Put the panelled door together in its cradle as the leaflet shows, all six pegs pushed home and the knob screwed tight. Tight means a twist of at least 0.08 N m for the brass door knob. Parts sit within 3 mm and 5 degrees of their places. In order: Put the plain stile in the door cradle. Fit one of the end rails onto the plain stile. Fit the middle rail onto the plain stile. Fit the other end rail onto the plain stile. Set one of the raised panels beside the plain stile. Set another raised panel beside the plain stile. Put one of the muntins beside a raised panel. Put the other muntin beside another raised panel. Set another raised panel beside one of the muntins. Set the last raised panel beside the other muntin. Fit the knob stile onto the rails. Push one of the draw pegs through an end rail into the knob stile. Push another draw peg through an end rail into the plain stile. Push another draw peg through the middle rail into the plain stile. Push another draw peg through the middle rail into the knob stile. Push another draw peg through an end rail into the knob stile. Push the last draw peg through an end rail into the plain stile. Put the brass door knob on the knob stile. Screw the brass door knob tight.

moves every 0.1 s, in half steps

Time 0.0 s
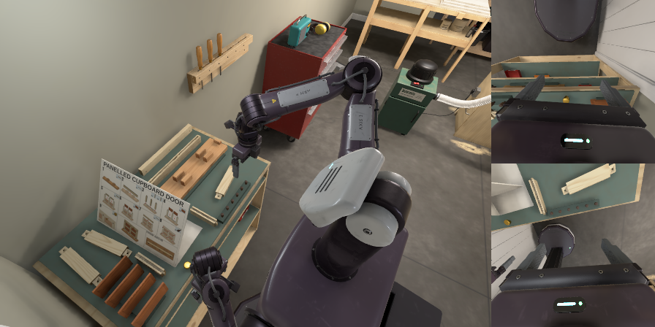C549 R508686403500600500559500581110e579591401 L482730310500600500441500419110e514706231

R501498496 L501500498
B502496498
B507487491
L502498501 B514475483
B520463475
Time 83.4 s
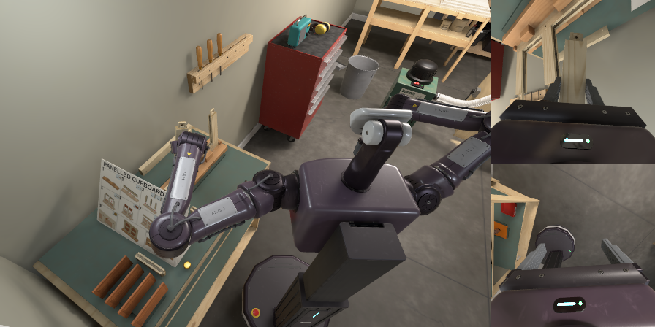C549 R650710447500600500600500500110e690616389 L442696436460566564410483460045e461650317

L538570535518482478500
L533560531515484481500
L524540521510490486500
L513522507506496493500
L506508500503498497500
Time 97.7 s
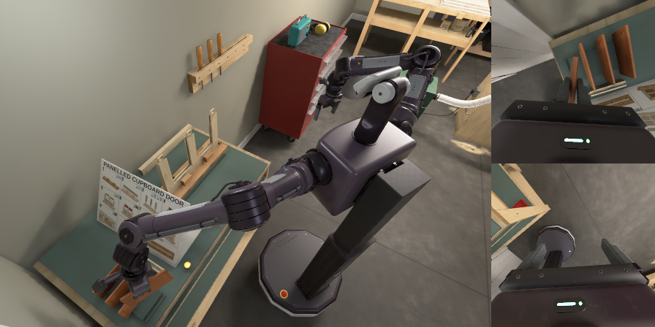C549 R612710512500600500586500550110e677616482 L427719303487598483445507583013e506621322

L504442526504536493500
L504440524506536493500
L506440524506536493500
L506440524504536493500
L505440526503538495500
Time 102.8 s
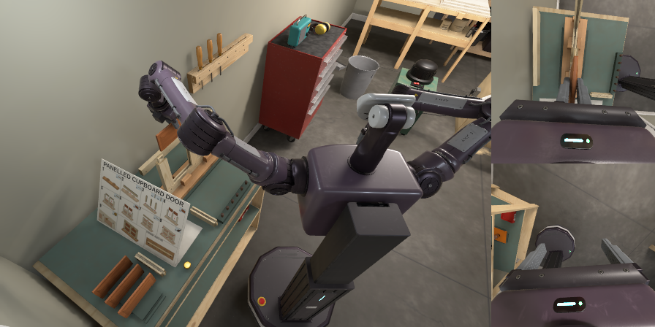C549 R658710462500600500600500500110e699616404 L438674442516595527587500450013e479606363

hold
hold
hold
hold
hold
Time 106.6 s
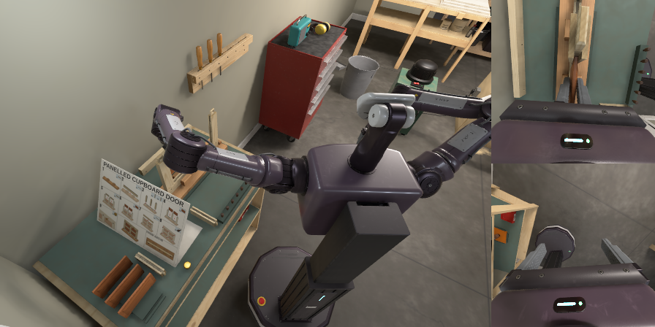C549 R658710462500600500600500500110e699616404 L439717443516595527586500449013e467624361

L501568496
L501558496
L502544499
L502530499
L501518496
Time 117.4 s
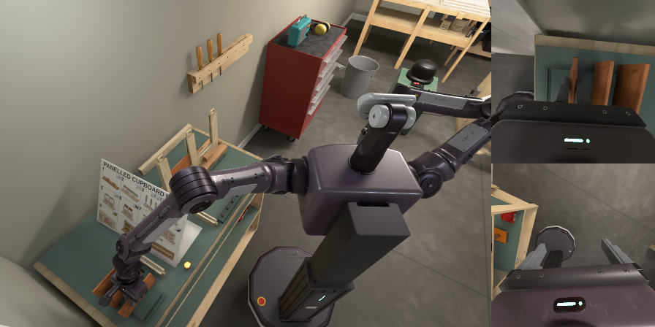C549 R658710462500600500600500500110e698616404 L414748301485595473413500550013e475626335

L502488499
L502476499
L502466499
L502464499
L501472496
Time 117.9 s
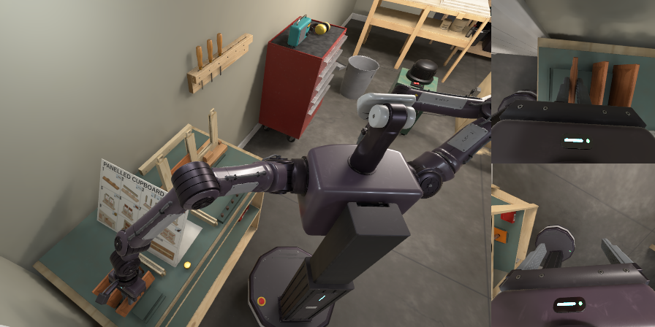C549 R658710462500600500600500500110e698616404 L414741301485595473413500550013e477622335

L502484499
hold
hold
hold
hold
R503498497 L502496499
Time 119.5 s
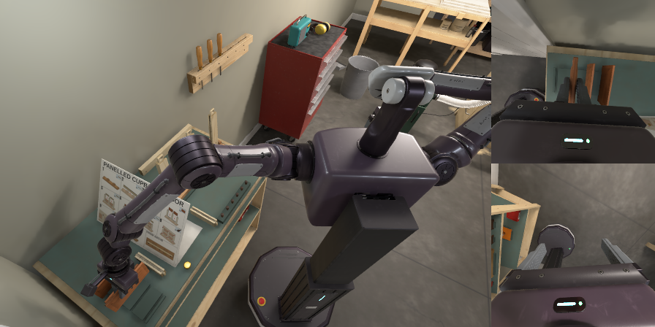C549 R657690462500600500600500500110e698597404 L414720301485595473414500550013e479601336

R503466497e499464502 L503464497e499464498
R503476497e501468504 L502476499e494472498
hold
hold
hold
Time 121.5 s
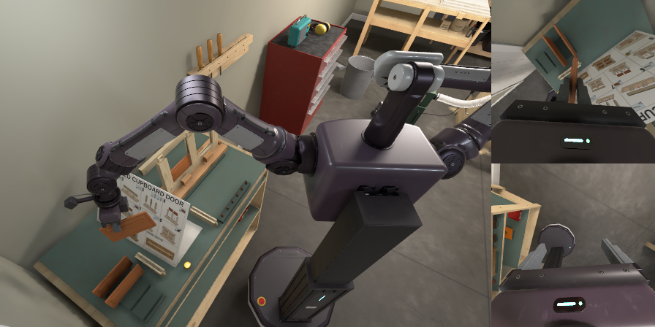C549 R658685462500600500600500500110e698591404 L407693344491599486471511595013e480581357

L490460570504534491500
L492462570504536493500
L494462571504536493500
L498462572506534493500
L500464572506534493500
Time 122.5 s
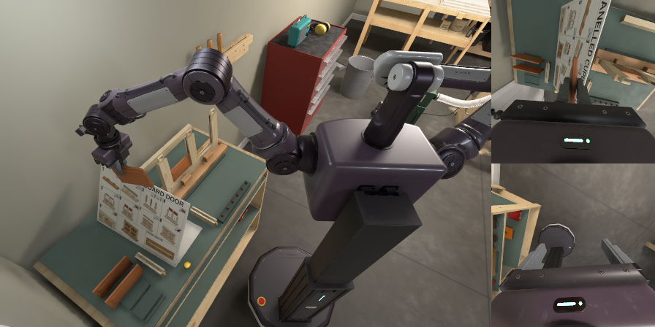C549 R657685462500600500600500500110e699591404 L405674386499600497539503592013e484576373

L519476575507536496500
L524478575507536496500
L526480575507536498500
L528484574507534498500
L533488573507534498500
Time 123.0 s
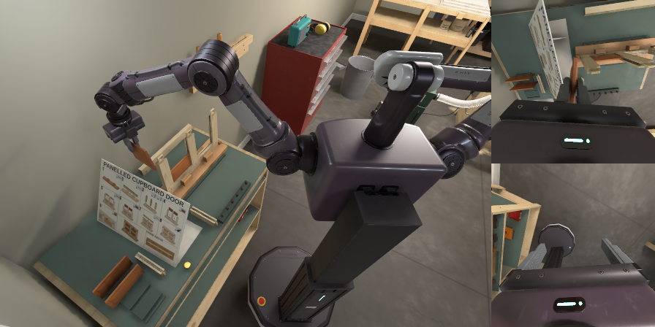C549 R658685462500600500600500500110e699591404 L411669408502600503568496573013e486574379

L539492570509536498500
L544494569509536498500
L544494569509536498500e502498507
L544496568509536498500e499500504
L547500566508536500500e499502504
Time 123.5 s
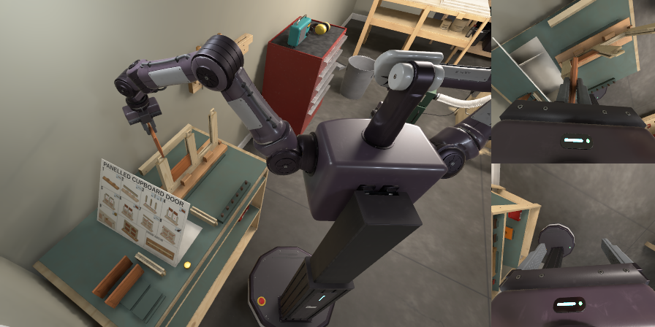C549 R658685462500600500600500500110e699591404 L422668428506599510589490545013e488573381

L549502565508534500500e500502506
L551502565510534501500e502500509
L554502564510536501500e498502508
L554502564510536503500e491508504
L554504562510534503500e486512505
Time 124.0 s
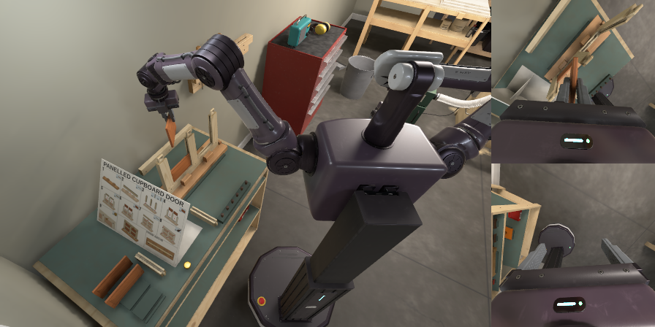C549 R658685462500600500600500500110e699591404 L435670447509598516599489511013e488574382

L552504561510534503500e483514508
L552504563510536503500e482516512
L554504564512536503500e482518514
L554504564512534503500e481520516
L554504562512534503500e480522522
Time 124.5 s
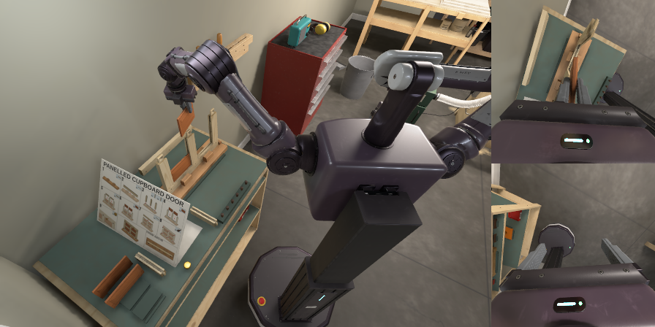C549 R658685462500600500600500500110e699591404 L449672465513597522597493476013e483578384

L552504561511534505500e481524524
L549502556511532505500e487522527
L541502548509526504500e496514530
L529500532508518502500e498510524
L518498517504510501500e496508514
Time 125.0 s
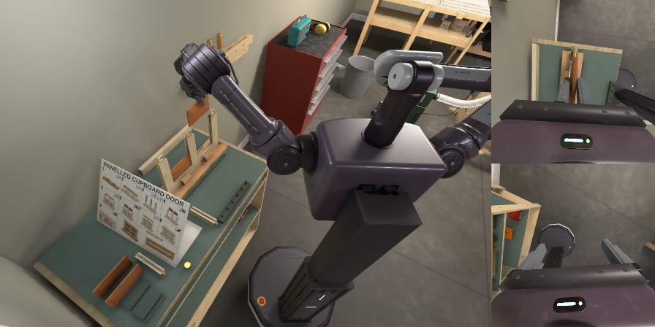C549 R658685462500600500600500500110e699591404 L461673480515595526587499451013e480582390

L507498504502504501500
hold
hold
L503496497
hold
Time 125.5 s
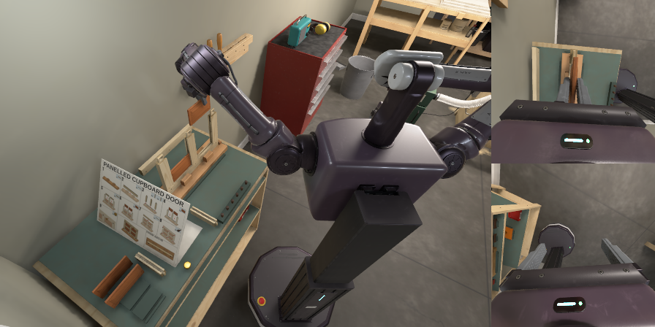C549 R658685462500600500600500500110e699591404 L461673481516595527586500450013e480583390

hold
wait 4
L502496494
hold
hold
hold
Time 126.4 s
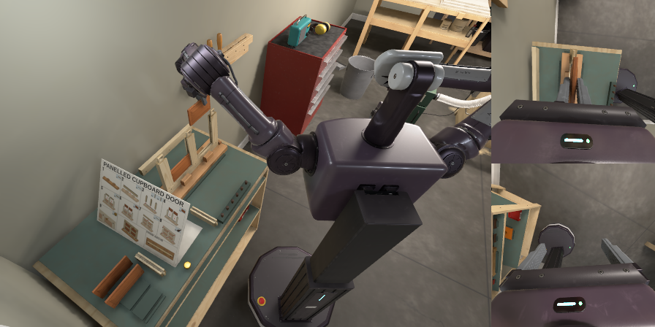C549 R658685462500600500600500500110e699591404 L461673481516595527586500450013e480583390

L502508499
L502520499
L501528498
L499534498
L501534498
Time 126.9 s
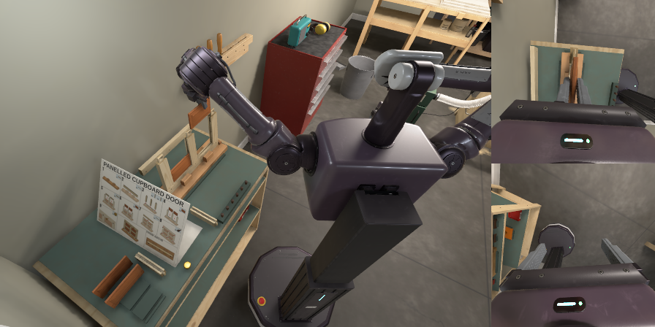C549 R658685462500600500600500500110e699591404 L461680481516595527586500450013e478585392

L501528498
L503520497
L503516497
L503508497
L503502497
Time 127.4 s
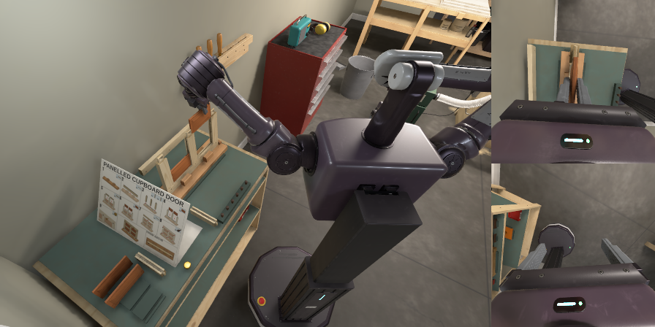C549 R658685462500600500600500500110e699591404 L461686481516595527586500450013e476588393

hold
hold
hold
L501514496
L501534496
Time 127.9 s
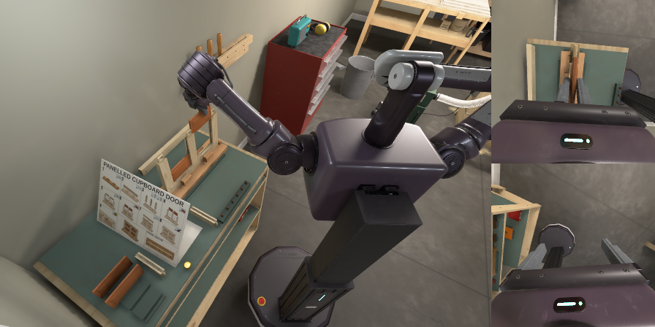C549 R658685462500600500600500500110e699591404 L461689481516595527586500450013e476588394

L501554498
L502566499
L501572496
L501572496
L501572496
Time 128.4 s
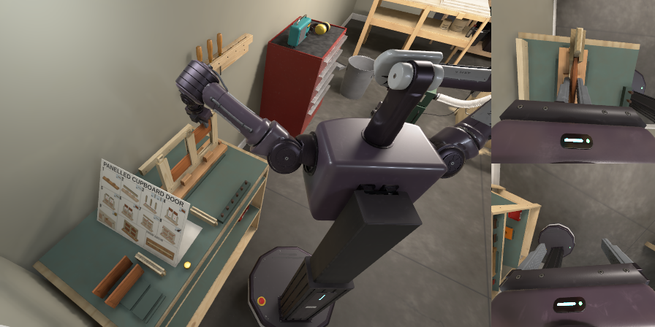C549 R658685462500600500600500500110e699591404 L461709481516595526586499450013e473597399

L503572497
L503570497
L501568496
L501556496
L503544497
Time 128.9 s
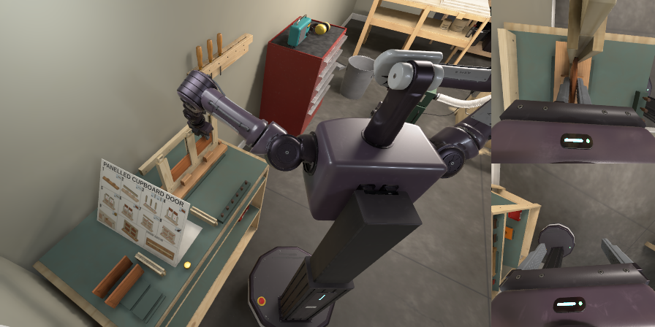C549 R658685462500600500600500500110e699591404 L461727481516595526586500450013e471608406

L503528497
L501518496
L501508496
L503504497
hold
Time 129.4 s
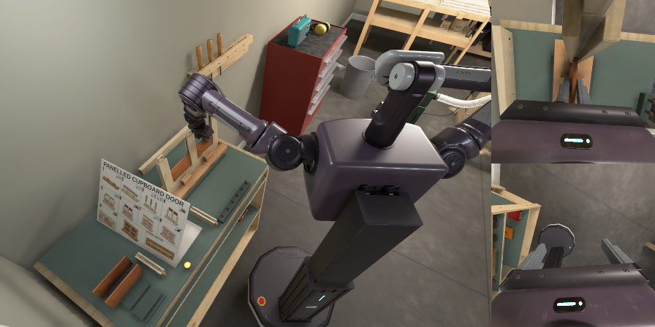C549 R658685462500600500600500500110e699591404 L461731481515595527586500450013e471612408

hold
hold
hold
hold
L503506497500500500515
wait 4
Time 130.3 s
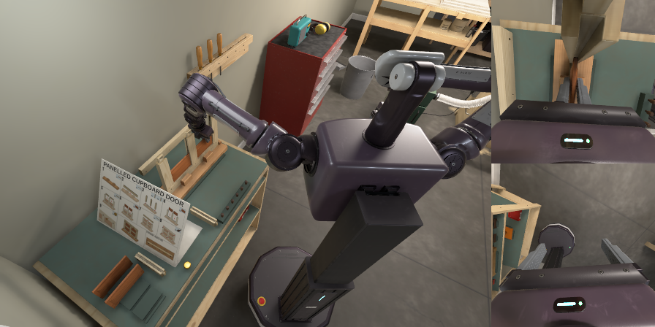C549 R658685462500600500600500500110e699591404 L461731481515595527586500450013e471612408

hold
hold
hold
hold
hold
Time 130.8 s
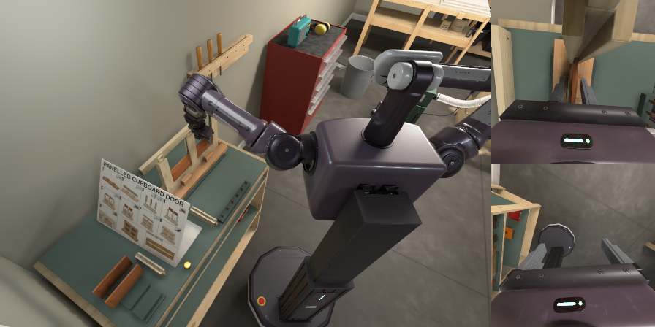C549 R658685462500600500600500500110e699591404 L461732481516595527586500450028e471612409

hold
hold
hold
hold
hold
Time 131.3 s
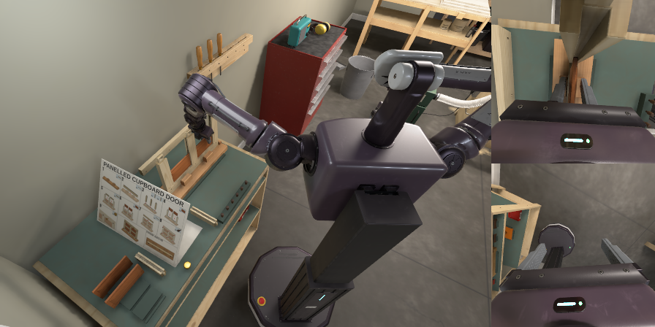C549 R658685462500600500600500500110e699591404 L461732481516595527586500450028e471612409

L501480496
L501462496
L502446499
L503438495
L513440491498496499500
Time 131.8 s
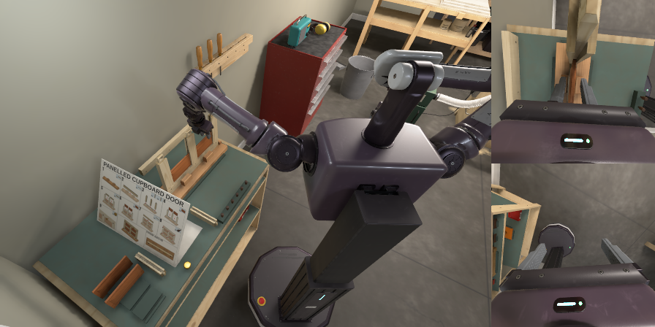C549 R658685462500600500600500500110e699591404 L461722481516595527586500450028e471605404

L525452484496490499503
L539470471494480500500
L549488457492472498505
L547502446490466497500
L538510435490464497500
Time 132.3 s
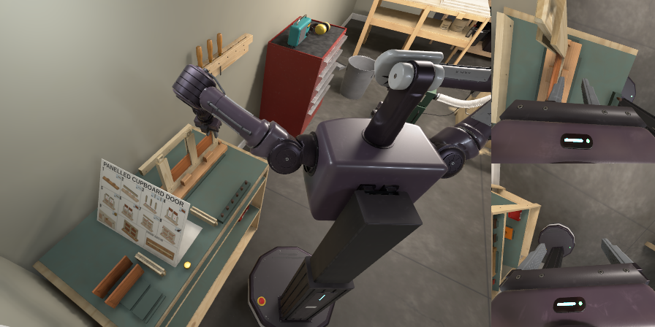C549 R658685462500600500600500500110e699591404 L471715472511596524595496469033e470599396

L526516426492464498500
L513522421492466498503
L502524420492466498500
L496526420492464500500
L492526419492464500500
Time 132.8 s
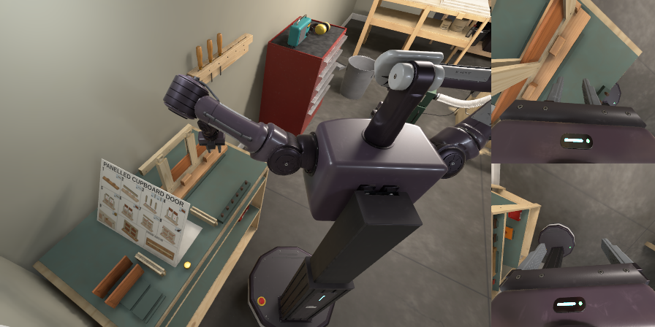C549 R658685462500600500600500500110e699591404 L474722451505598520600494504036e467599384

L492526421494464500503
L490524421496464501500
L488524418496464501500
L488526420496464501500
L488526420496464501500
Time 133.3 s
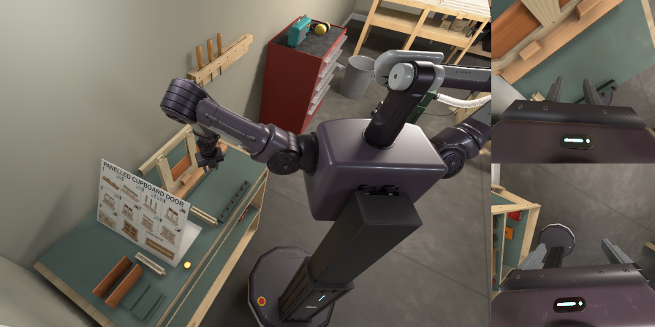C549 R658685462500600500600500500110e699591404 L471729430499599516592495538039e467597378

L487526422496464501500
L487526422496464501500
L488526420498464501500
L488526420498464501500
L486526420497464503500
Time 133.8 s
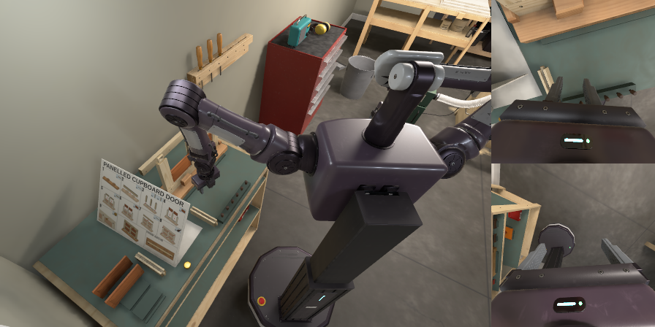C549 R658685462500600500600500500110e699591404 L467737408493599511573497568039e467597375

L487526422499466504500
L490524427499468504500
L490520435499472504500
L493512457499480502500
L498506477500490500500
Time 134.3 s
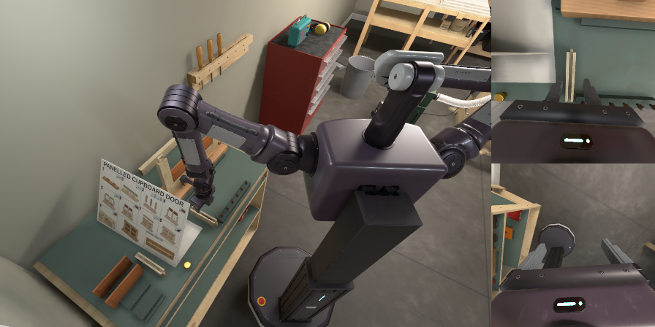C549 R658685462500600500600500500110e699591404 L464743391488599507551500586039e465599374

L501502490500496500500
hold
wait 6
L501500498
hold
hold
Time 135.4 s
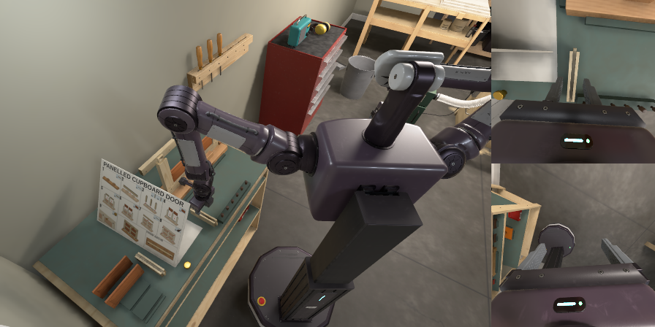C549 R658685462500600500600500500110e699591404 L464744390488599507550500587039e465600374

hold
L502514499
L502530499
L501540498
L501542496
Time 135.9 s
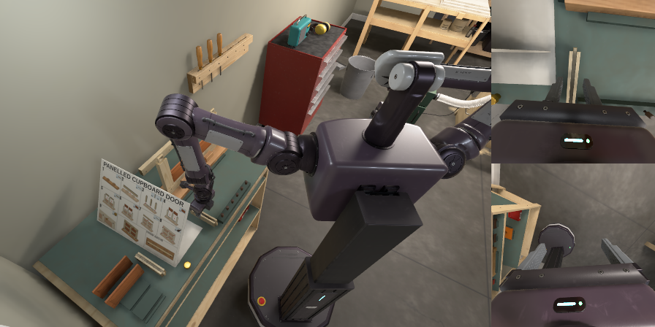C549 R658685462500600500600500500110e699591404 L464751390488599507550500587039e463606374

L501540496
L501532498
L502526499
L502524499
L501516498
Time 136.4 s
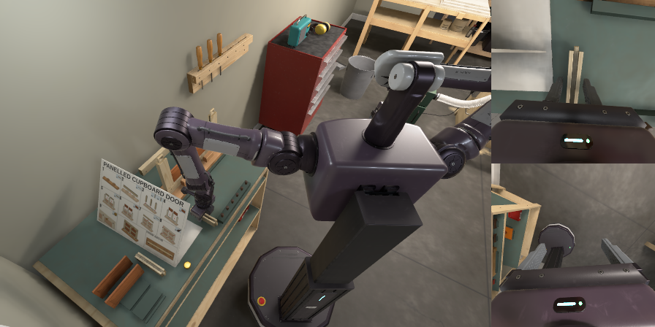C549 R658685462500600500600500500110e699591404 L464759389488599507550500587039e460616374

L502506499
L502502499
hold
L501498498
L501498498500500500461
hold
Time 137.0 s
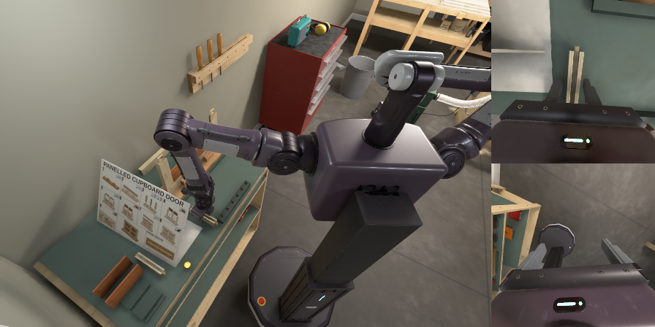C549 R658685462500600500600500500110e699591404 L464760389488599507550500587039e459617374

hold
L502498499
hold
hold
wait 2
L501486498
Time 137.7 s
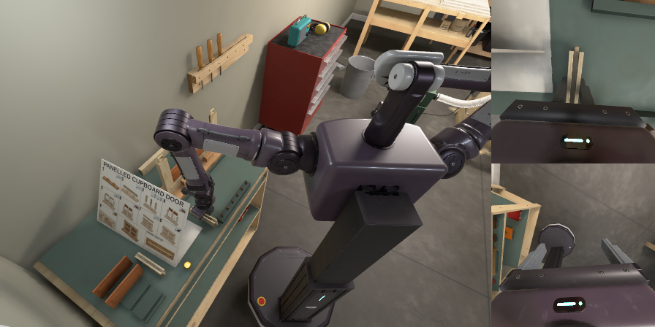C549 R658685462500600500600500500110e699591404 L464760389488599507550500587021e459617374

L501470498
L501452502500496500500
L502436509500490500500
L502418517501480498500
L500406523501472498500
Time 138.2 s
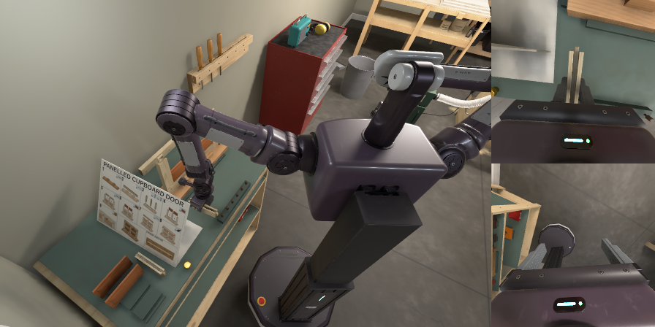C549 R658685462500600500600500500110e699591404 L463743393488599506540499592021e464602374

L499400529499466498500
L500396531499464496500e555416486
L500394531501464496500
L500396531501466498500e556440459
L500396533499466498500e541468432
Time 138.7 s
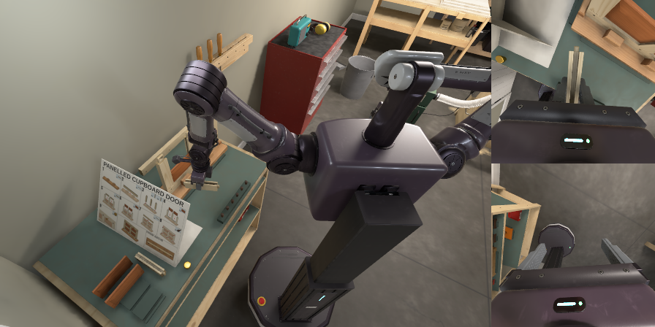C549 R658685462500600500600500500110e699591404 L463714402489599502507499600021e480580366

L497396534499464498500e523492421
L496398538499464498500e506512429
L495400542498464499500e489528447
L497406551498464499500e470540471
L496412561500464500500e465534507
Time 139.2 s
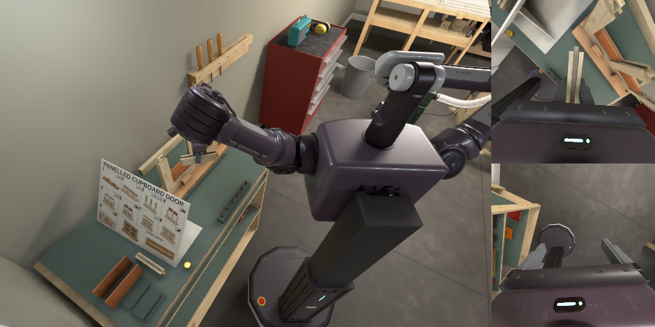C549 R658685462500600500600500500110e699591404 L462686414490599497472500596021e481583349

L493426573500464500500e469516548
L492442585498464499500e481496582
L493466597498464499500e483494603
L495486604500464500500e484502614
L495502604500464500500e492508616
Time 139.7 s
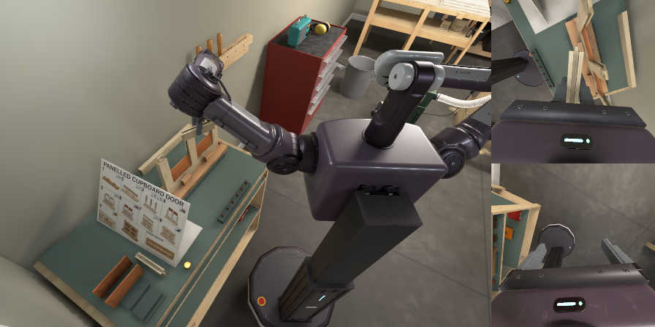C549 R658685462500600500600500500110e699591404 L460676440491599492441501581021e476584371

L491512603501464502500
L492520601501464502500
L492526599501466502500
L494530594499468502500
L495528581501472502500
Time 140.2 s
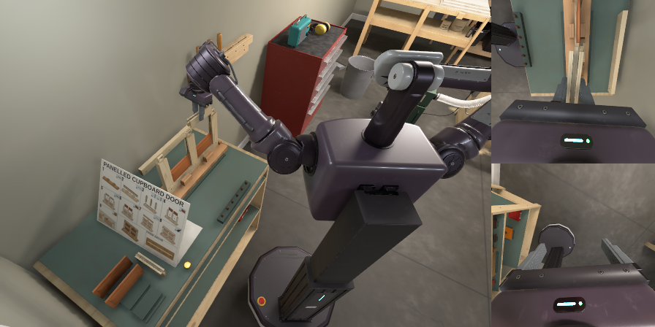C549 R658685462500600500600500500110e699591404 L457683468493599488418501557021e480589402

L495520557501480502500
L496510530501490502500
hold
L501496498
hold
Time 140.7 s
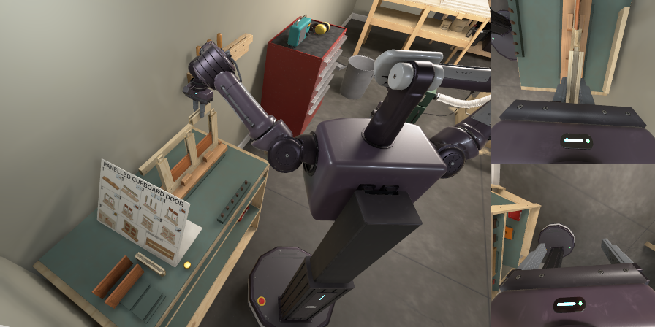C549 R658685462500600500600500500110e699591403 L457685474493599488414500551021e483593411

L501498498
hold
hold
hold
hold
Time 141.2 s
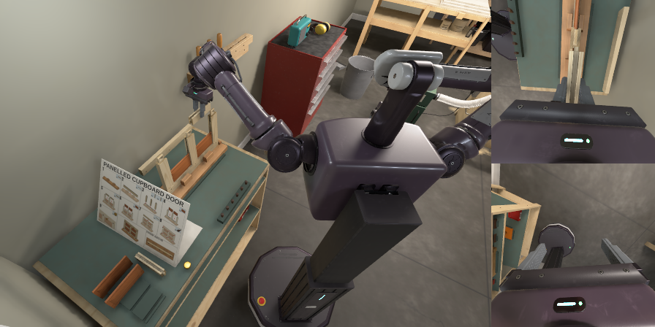C549 R658685462500600500600500500110e699591404 L457686474493599488414500551021e483593412

L502496494500498500500
hold
L502504499
L502514499
L502524494
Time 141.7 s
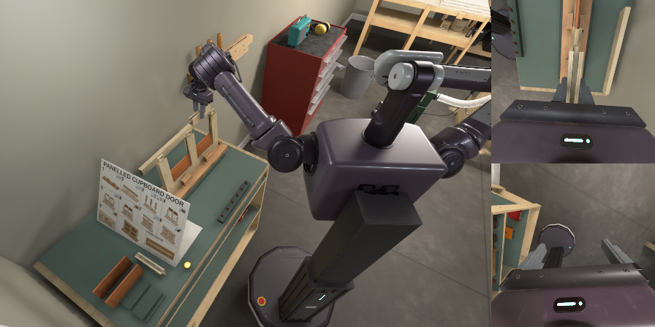C549 R658685462500600500600500500110e699591403 L457688474493599488413500550021e483594412

L500534492
L500536494
L501532496
L503526497
L503518497
